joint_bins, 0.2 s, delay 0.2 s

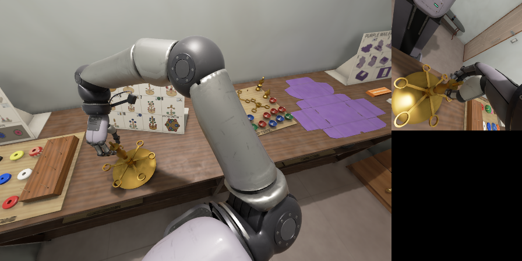R joints 134 0 40 75 7 -80 -112, 425 82 187, 0 0 -100, -80 60 0, 24, tips 14 21 105, 20 58 105, 5 58 105, -8 34 55. Torso joints 694. Base. Head -31 54. Camera 114 -38 557, 50 -30 -81, -51 -86 0

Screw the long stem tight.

153 137 115 166 151 183 170 19 128 129 127 128 127 127 128 126 127 128 128 127 127 128 128 128 128 128
